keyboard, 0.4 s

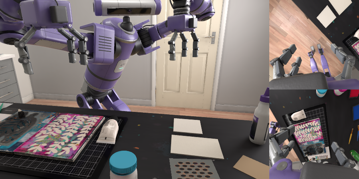R -209 116 505, 1 100 -1, -62 0 -78, 128. L 193 150 814, 4 100 -8, -72 -3 -70, 115. Camera 381, -1 34 94, 100 2 0

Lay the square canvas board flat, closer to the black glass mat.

R> d2 f16 w31 q3 l2 L> a2 f31 s41 k9 e11 l5
